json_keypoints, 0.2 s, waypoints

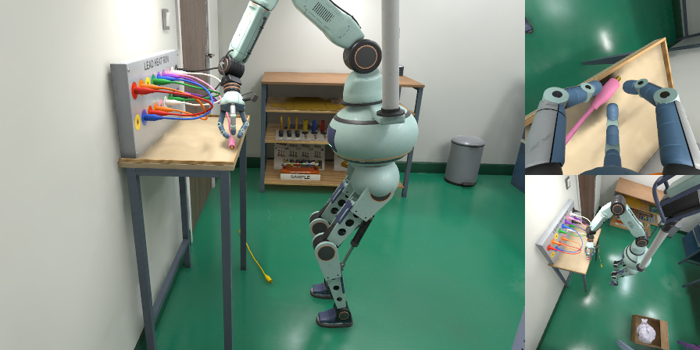R 431 167 872, -8 55 -83, 80 53 27, 33, tips 0 -25 146, 22 12 147, -21 12 147. Base. Camera 273 1530 1245, 4 -93 -36, -100 -4 1
{"arm": {"points": [440.5, 101.1, 971.9, 409.7, 152.9, 864.8, 452.5, 181.2, 879.5], "thumb": [0.0, -24.8, 146.3], "index": [21.6, 12.4, 146.6], "middle": [-21.0, 12.2, 146.6]}, "base": [0.0, 0.0, 0.000]}

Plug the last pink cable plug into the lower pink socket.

{"arm": {"points": [448.9, 104.6, 957.4, 417.9, 156.3, 850.3, 461.1, 184.8, 865.1], "thumb": [0.0, -25.0, 146.4], "index": [21.9, 12.5, 146.7], "middle": [-21.3, 12.5, 146.7]}, "base": [0.4, 0.0, 0.000]}
